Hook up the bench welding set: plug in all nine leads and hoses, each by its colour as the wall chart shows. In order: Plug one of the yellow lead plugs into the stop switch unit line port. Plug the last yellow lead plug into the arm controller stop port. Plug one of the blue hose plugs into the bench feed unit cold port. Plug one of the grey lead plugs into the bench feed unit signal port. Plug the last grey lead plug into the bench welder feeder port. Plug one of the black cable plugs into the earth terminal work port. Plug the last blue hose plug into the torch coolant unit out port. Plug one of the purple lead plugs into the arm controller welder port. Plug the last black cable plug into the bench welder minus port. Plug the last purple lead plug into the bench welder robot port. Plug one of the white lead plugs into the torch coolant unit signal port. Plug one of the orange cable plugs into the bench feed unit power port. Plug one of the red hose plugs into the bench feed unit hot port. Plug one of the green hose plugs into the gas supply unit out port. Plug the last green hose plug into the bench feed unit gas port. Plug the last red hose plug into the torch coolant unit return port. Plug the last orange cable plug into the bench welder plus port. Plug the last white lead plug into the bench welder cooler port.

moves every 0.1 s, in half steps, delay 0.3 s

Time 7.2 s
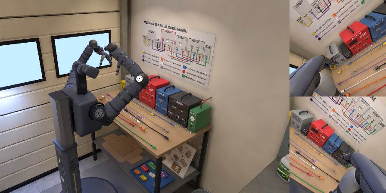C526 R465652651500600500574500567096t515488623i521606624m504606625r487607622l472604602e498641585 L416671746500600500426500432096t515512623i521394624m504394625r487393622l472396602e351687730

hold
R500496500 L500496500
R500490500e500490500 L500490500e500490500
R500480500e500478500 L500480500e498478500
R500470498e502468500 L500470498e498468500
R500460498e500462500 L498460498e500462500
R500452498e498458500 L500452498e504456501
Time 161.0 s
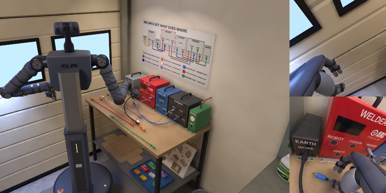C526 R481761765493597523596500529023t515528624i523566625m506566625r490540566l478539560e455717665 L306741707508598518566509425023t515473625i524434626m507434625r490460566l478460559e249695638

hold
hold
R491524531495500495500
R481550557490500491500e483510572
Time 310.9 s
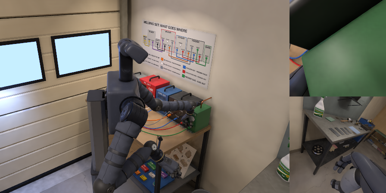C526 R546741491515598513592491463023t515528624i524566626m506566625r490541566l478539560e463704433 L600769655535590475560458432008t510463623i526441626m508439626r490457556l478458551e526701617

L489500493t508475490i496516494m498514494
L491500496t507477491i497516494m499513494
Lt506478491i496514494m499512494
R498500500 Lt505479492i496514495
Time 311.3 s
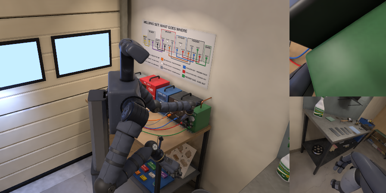C526 R547741491514598513592491463023t515528624i524566626m506566625r490541566l478539560e463704433 L599769654536590476559458431009t511463623i525440626m507439626r490457556l478458551e522704616

Lt504482494i497511496m499509496
Lt502492498i499505499m499504499
Lt500500499i501499500m499500500
Lt500501500i501498500m500498500
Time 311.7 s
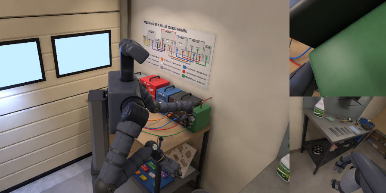C526 R547741491514598513592491463023t515528624i524566626m506566625r490541566l478539560e463704433 L599769654537590476558457431009t511464624i524440626m507439626r490457556l478458551e522704616

Lt500502500i500497500m500497500
Lt500503500i500496500m500496500
Lt502506500i499495500m500495500r500501504l500502502
Lt503505500i499497499m500498499l501502503
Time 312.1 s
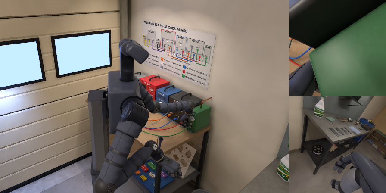C526 R546741491514598513593491463023t515528624i524566626m506566625r490541566l478539560e463704433 L598769654537590476558458431014t511466624i525438626m506437626r490457556l478458551e521705616

Lr500502507l501502504
Lt502501500l501501505
Lr499500503
R498500498 L502500498i500501500r500500502l500500503
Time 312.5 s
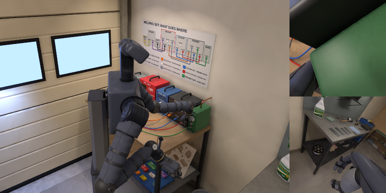C526 R546741491514598513593491463023t515528624i524566626m506566625r490541566l478539560e463704433 L598769654537590476558458431023t513472624i524434626m506433625r490458559l479460554e521705616

L502498500r500500502
L496490501
L487482503r500500501l500500501
L472474496
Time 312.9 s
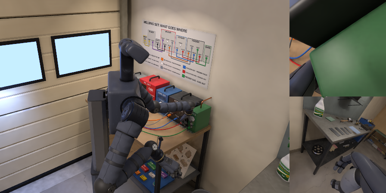C526 R546741491514598513593491463023t515528624i524566626m506566625r490541566l478539560e463704433 L598769654537590476558458431023t514472624i524434625m506434625r490459565l479461559e522704616

L458470484
L446474469
R500500500 L436482457e432538484
L452492466e449526490
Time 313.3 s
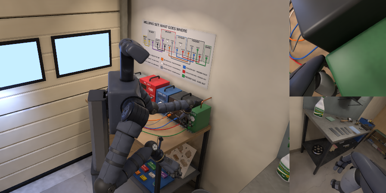C526 R546741491514598513593491463023t515528624i524566626m506566625r490541566l478539560e463704433 L593763653537590476558458431023t515472624i524435625m506434625r490459566l478461560e515709616

L481498485
hold
hold
hold
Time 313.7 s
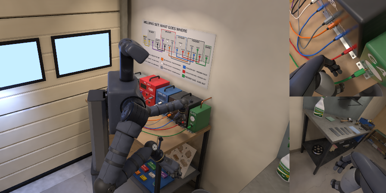C526 R546741491514598513592491463023t515528624i524566626m506566625r490541566l478539560e463704433 L583760647537590476558458431023t515472624i524435625m506434625r490459566l478461560e505715613

hold
L528506523503500497500
L556514542505500495500
L557522536505500495500
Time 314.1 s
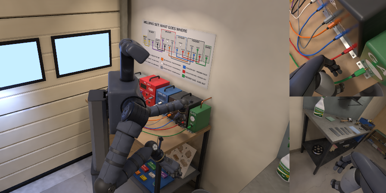C526 R546741491514598513593491463023t515528624i524566626m506566625r490541566l478539560e463704433 L583761647537590476558458431023t515472624i524435625m506434625r490459566l478461560e505714613

L545530520
L528532504502500498500
R498498500 L515526495
L505514495
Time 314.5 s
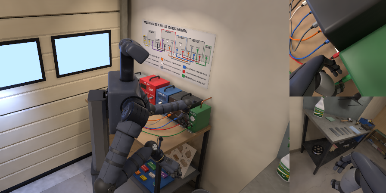C526 R547741491514598513593491463023t515528624i524566626m506566625r490541566l478539560e463704433 L595766654539589478557458430023t515472624i524435625m506434625r490459566l478461560e515709616

L500504498500500498500
hold
hold
Lt500497500i500504500m500504500
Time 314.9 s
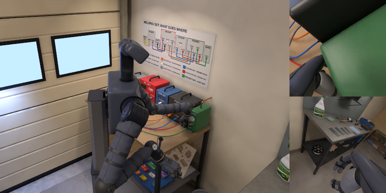C526 R546741491514598513593491463023t515528624i524566626m506566625r490541566l478539560e463704433 L597769653540589479557458429023t515472624i524435625m506434625r490459566l478461560e517708615

Lt500496500i500505500m500505500
Li500505500m500505500
Lt500497500i500505500m500505500
Lt500497501i500506500m500505500
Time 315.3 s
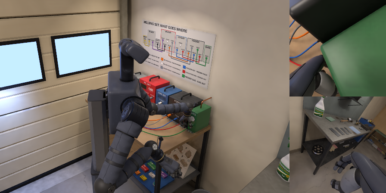C526 R546741491514598513593491463023t515528624i524566626m506566625r490541566l478539560e463704433 L597769653540589479556458429017t515470624i524438625m506437625r490459566l478461560e517708615

Li500500499m500501500
Lt501494498i499504498m500502498l500500499
L502500498t502487495i498507497m499506497r500500497l501500497
Lt502481492i498511496m499510495
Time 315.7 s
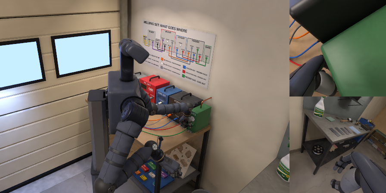C526 R546741491514598513593491463023t515528624i524566626m506566625r490541566l478539560e463704433 L597769653540589479556458429012t515468625i524441626m506441626r490459566l478461560e517708615

Lt502482493r500500497l501499497
L500498502i498511497m500509496r500500497l501499497
hold
Lr500500497l500500498
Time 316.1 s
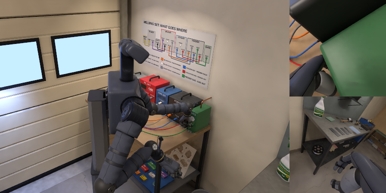C526 R546741491514598513593491463023t515528624i524566626m506566625r490541566l478539560e463704433 L597769653540589479556458429010t515466624i524441625m506441625r490459563l479461556e517708615

Lt503478491i498512495m499511495l500500498
L503498503497500505500t504467484i497518492m499516492r500499497
L505496503494500509500t505466483i497519491m499517491l500499498
L511494505495500505500t505465483i496519492m498518491
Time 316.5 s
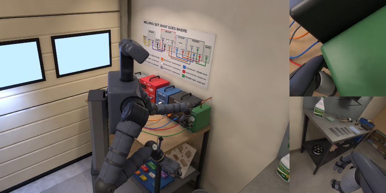C526 R546741491514598513593491463023t515528624i524566626m506566625r490541566l478539560e463704433 L597769653540589479556458429009t515466624i523442626m506441625r490460559l479460553e517708615

L515494506498500502500r499499498
L519494506
L521494507t507465482r500499499l500499499
L522494509
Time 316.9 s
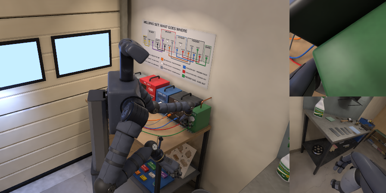C526 R546741491514598513593491463023t515528624i524566626m506566625r490541566l478539560e463704433 L597769654536590476559458431008t513465623i522442625m509442625r490458557l479459552e521705616

L524494512
L526494512
R504502501 L527494515
Lt508467484i499521491r499499500
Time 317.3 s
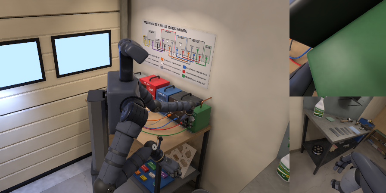C526 R546741491515598513593491463023t515528624i524566626m506566625r490541566l478539560e463704433 L599769654535590475559458431008t511465623i520442626m508441625r490458556l478458551e524702617

hold
hold
hold
L498498498t509469485i503520491m498517491
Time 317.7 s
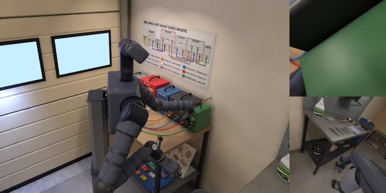C526 R546741491514598513593491463023t515528624i524566626m506566625r490541566l478539560e463704433 L601769656535590476559458431008t510464623i517441626m508441625r490457556l478458551e526700617

L487500493t509473488i503518493m498515492
L489500493t507476490i501516494m497514493
R500500500 L493500496t504477491i498514494m497512494
Lt503479492i498514495
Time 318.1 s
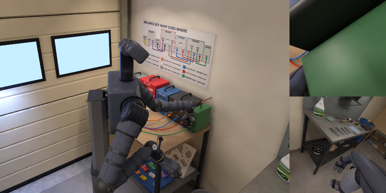C526 R546741491514598513592491463023t515528624i524566626m506566625r490541566l478539560e463704433 L600769655536590476559458431008t513465623i524441626m509441625r490457556l478458551e523703617

L494500499t502480492i498513495m499511495
L494500499t501485495i498510497m499508497
Lt500495499i499503499m499503499
Lt500501500i500499500m500499500
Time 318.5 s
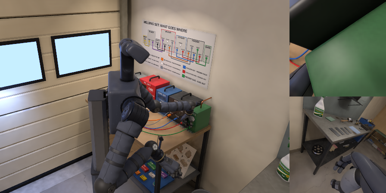C526 R547741491514598513592491463023t515528624i524566626m506566625r490541566l478539560e463704433 L599769655537590476558458431009t514465623i524441626m507441625r490457556l478458551e523703617

Lt500501500i500498500m500498500
Lt500502500i500497500m500497500
Lt500503500i500496500m500496500
L500502500t500505500i500494500m500495500r500502503l500502504
Li499496499r500501503l500501503
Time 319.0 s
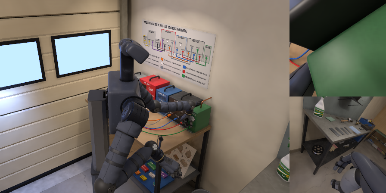C526 R546741491514598513593491463023t515528624i524566626m506566625r490541566l478539560e463704433 L599769655536590476558458431015t514469624i524439626m507439626r490457556l478458551e522704617

Lt501501500r500502506l501502505
L500498498r500500504l501501503
Lr500500504
Lm499500499r500500502l500500502
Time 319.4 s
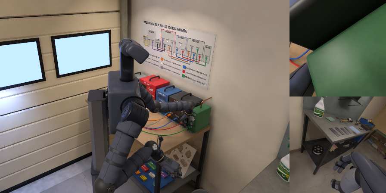C526 R546741491514598513593491463023t515528624i524566626m506566625r490541566l478539560e463704433 L599769655536590476558458431024t514473624i524434625m507434626r490459560l478460554e522704617

L500498500r500500502
L494490501r500500502l500500502
L485480501
L470472495r500501501l501500501
L457470484l501500501
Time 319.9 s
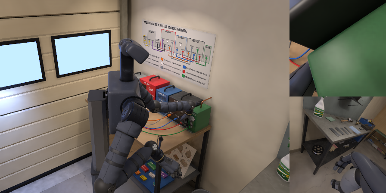C526 R546741491514598513593491463023t515528624i524566626m506566625r490541566l478539560e463704433 L599768655536590476558458431023t515472624i523434625m506434625r490459564l478461558e522704617

L442476466
L438484457e432540484
L460492470e455524492
L486498489
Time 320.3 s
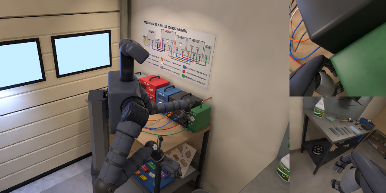C526 R546741491514598513593491463023t515528624i524566626m506566625r490541566l478539560e463704433 L593763653536590476559458431023t515472624i523434625m506434625r490459566l479461559e515709616

hold
hold
hold
hold
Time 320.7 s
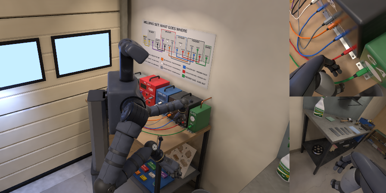C526 R546741491514598513592491463023t515528624i524566626m506566625r490541566l478539560e463705433 L584761647537590476558458431023t515472624i523434625m506434625r490460566l479461559e505714614

L484492482503516503500
L469486464509530506500
L463484457511534505500
L461484454509534504500
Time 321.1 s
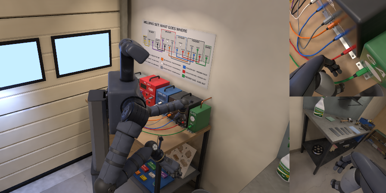C526 R546741491514598513593491463023t515528624i524566626m506566625r490541566l478539560e463705433 L584761647536590475557458430023t515472624i523434625m506434625r490460566l479461559e504715614

L461484454509534504500
L463484457510534502500
L465486457510536502500
L463486457512536503500e449500515
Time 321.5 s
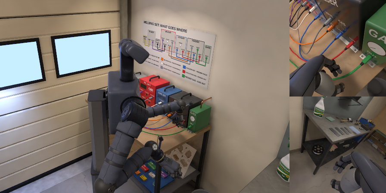C526 R546741491514598513593491463023t515528624i524566626m506566625r490541566l478539560e463705433 L575757637526593475539466414023t515472624i523434625m506434625r490460566l479461559e492718613

L463484457512534501500
L463484457510534500500
L463484457510534500500
L461486456511534498500
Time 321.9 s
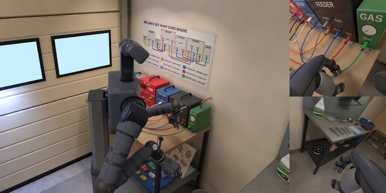C526 R546741491514598513593491463023t515528624i524566626m506566625r490541566l478539560e463704433 L566754628518596478514475404023t515472624i523434625m506434625r490460566l479461559e481719616

L461486456511534498500
L463486457511534498500
L463484457509534496500e455482527
L461484456509534496500
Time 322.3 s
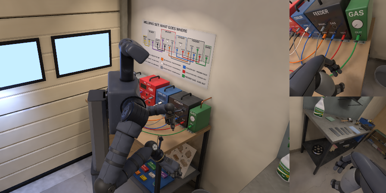C526 R546741491514598513593491463023t515528624i524566626m506566625r490541566l478539560e463704433 L557750618513598482488484402023t515472624i523434625m506434625r490460566l479461559e470718619

L461486456509534496500
L461486456510536494500
L461486456508534494500
L461486456508534494500
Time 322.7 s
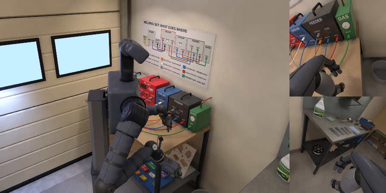C526 R546741491514598513593491463023t515528624i524566626m506566625r490541566l478539560e463704433 L550747610512598486466491406023t515472624i523434625m506434625r490460566l479461559e462715623

L461486456508534494500
L460484458508534492500e466468531
L460484458506534491500e470464534
L464488461506532493500
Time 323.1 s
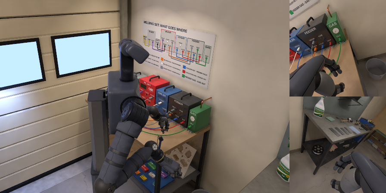C526 R546741491514598513593491463023t515528624i524566626m506566625r490541566l478539560e463704433 L540744599513599490440501420023t515472624i523434625m506434625r490460566l479461559e450708629

L477492474503520495500
hold
hold
hold
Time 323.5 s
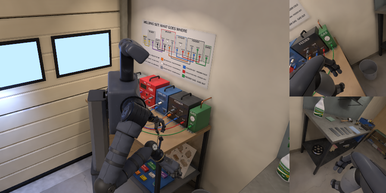C526 R546741491514598513593491463023t515528624i524566626m506566625r490541566l478539560e463704433 L532741591517598492423508437023t515472624i523434625m506434625r490460566l479461559e445702634

hold
hold
B500500502
B500500505
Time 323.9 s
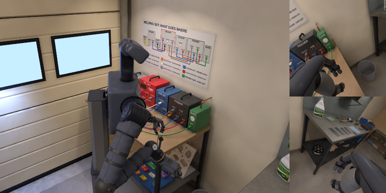C526 R546741491514598513593491463023t515528624i524566626m506566625r490541566l478539560e463704433 L532740590518598492422509438023t515472624i523434625m506434625r490460566l479461559e445702634

B500500509
B500500514
B500500519
B500500523
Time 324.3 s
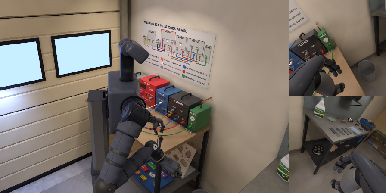C526 R547741492514598513593491464023t515528624i524566626m506566625r490541566l478539560e464704433 L531740591518598492423509437023t515472624i523434625m506434625r490460566l479461559e443702634

B500500527
B500500532
B500500536
B500500540
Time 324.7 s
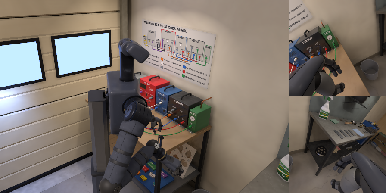C526 R549741497513598514595491471023t515528624i524566626m506566625r490541566l478539560e471704433 L527740595518598493427509432023t515472624i523434625m506434625r490460566l479461559e436702632

B500500545
B500500549
B500500552
B500500555
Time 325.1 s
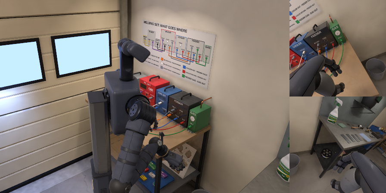C526 R552741506512598515598491481023t515528624i524566626m506566625r490541566l478539560e479704434 L520740601519598495435509425023t515472624i523434625m506434625r490460566l479461559e428702629

L498500502 B500500559
R500498502 B500500563
B500500566
B500500568
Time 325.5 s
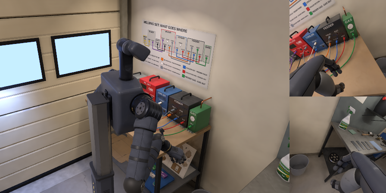C526 R555741520509598517600491497023t515528624i524566626m506566625r490541566l478539560e495704437 L507740609520598498448509415023t515472624i523434625m506434625r490460566l479461559e412702621

B500500571
B500500574
B500500576
B500500578
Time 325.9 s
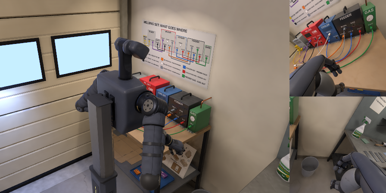C526 R555741541505598518598491520023t515528624i524566626m506566625r490541566l478539560e517705447 L488740616519598503469509405023t515472624i523434625m506434625r490460566l479461559e391701605

B500500580
B500500582
B500500583
B500500584
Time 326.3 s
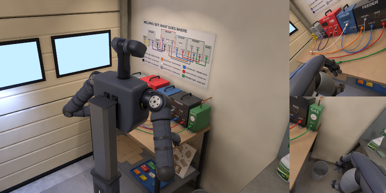C526 R551741559501598519591491540023t515528624i524566626m506566625r490541566l478539560e531705457 L470740618518598507489509401023t515472624i523434625m506434625r490460566l479461559e379701590

B500500585
B500500586
B500500586
B500500586
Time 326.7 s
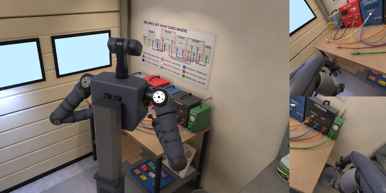C526 R541741579496598519578491562023t515528624i524566626m506566625r490541566l478539560e548705475 L447740616516598511515509401023t515472624i523434625m506434625r490460566l479461559e366701565

R500500500 B500500586
B500500585
B500500585
B500500584
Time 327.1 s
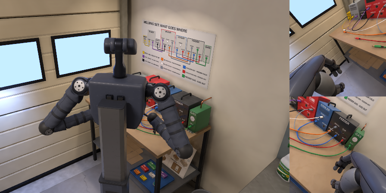C526 R523741598491598517556491582023t515528624i524566626m506566625r490541566l478539560e561705504 L423740606512598515543509410023t515472624i523434625m506434625r490460566l479461559e360701531

B500500583
B500500581
B500500579
B500500577
